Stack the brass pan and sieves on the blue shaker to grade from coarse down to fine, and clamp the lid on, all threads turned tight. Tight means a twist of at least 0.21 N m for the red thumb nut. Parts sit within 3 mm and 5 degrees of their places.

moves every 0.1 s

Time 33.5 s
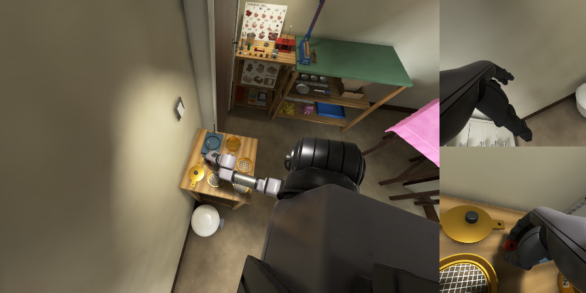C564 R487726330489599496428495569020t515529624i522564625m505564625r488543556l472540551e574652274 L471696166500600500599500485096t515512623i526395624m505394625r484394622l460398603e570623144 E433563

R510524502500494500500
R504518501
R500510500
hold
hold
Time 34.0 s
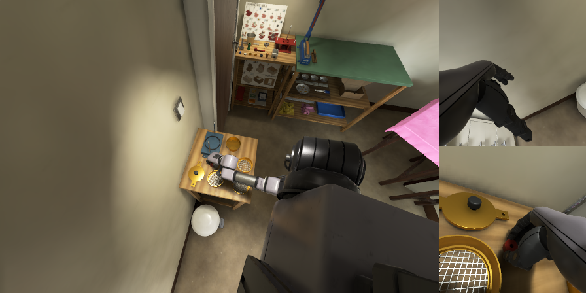C564 R489733331489599495426495567020t515529624i522564625m505563625r488543556l472540551e573652276 L471696166500600500599500485096t515512623i526395624m505394625r484394622l460398603e570623145 E433563

hold
R500499499t503528489i499487495m500484492l500501500
Rt501510498i500495499m500494498l500501500
R500499500t500499500i500501500m500501500l500499500
Rl500499500
Ri500501500m500501500
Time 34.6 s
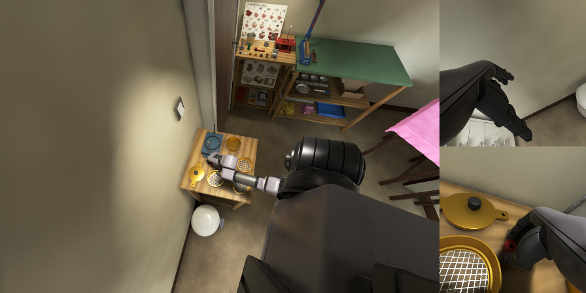C564 R489732331489599495426495567024t515526624i522565625m505565626r488543556l472539551e573652276 L471696166500600500599500485096t515512623i526395624m505394625r484394622l460398603e570623145 E433563

R500499500t500500499i500501500m500501500
R500497500t500499500i500502500m500501500
R500495500m500501500
R500488500
R501481501i500499500
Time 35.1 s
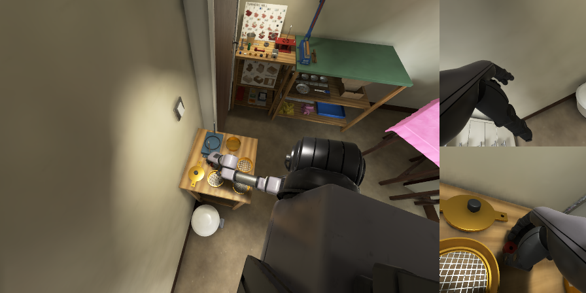C564 R489730331489599495426495567027t515525624i522568625m505567626r488543556l472539551e575652276 L471696166500600500599500485096t515512623i526395624m505394625r484394622l460398603e570623145 E433563

R509475504500502499500i500499500m500501500r500498504l500499503
R519473508500505498500t500501500r500499505l500499504
R527476518499508497500r500499505l501498505
R530480529499510496500r500499506l500499505
R529486541499511495500i500501500l500500504
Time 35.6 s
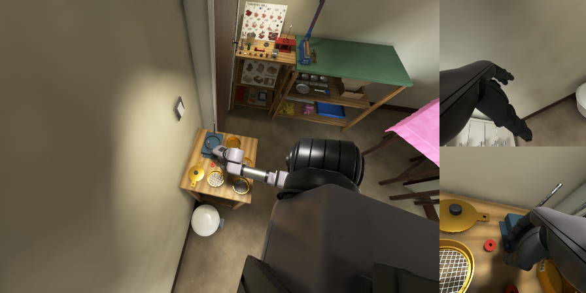C564 R499718338493600495433499574026t515526624i522567625m505567626r488542562l473537556e586647283 L471696166500600500599500485096t515512623i526395624m505394625r484394622l460398603e570623144 E433563

R528492549498512494500r500499504
R526496553497512494500r500499502l500500502
R524498553497511494500
R524500552498511494500
R523502551498511494500
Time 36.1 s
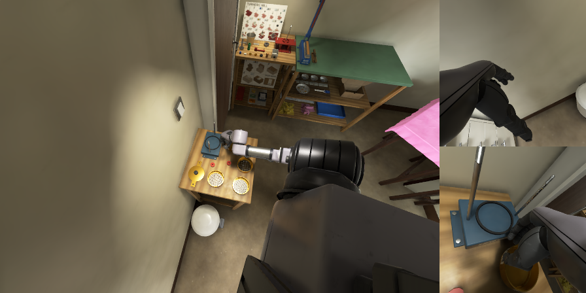C564 R513715364501600491450508586027t515526624i522568625m505568626r489540566l473537560e590638306 L471696166500600500599500485096t515512623i526395624m505394625r484394622l460398603e570623144 E433563

R520507543498509496500
R516510535499507497500
R511512523500505498500
R507511515501504499500
R503507507
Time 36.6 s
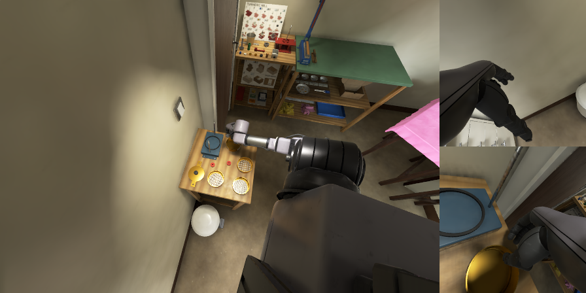C564 R520720380505599489461512591027t515526624i522568625m505568626r489540566l473537560e585637314 L471696166500600500599500485096t515512623i526395624m505394625r484394622l460398603e570623144 E433563

hold
R500500500500500500500
hold
R500500500
R500502500t500501500m500497499
R499509500t500504500i500497500m500494499
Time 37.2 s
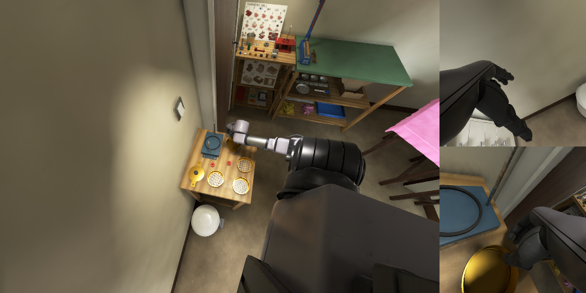C564 R521721381505599489461512591026t515526624i522568625m505566625r489540566l473537560e584637314 L471696166500600500599500485096t515512623i526395624m505394625r484394622l460398603e570623145 E433563

R499516499
R500520499t500504500i500497500m500495500
R501519500t500504500i500496500m500496500
R500514500m500496500
R499509500t500503500i500496500m500495500
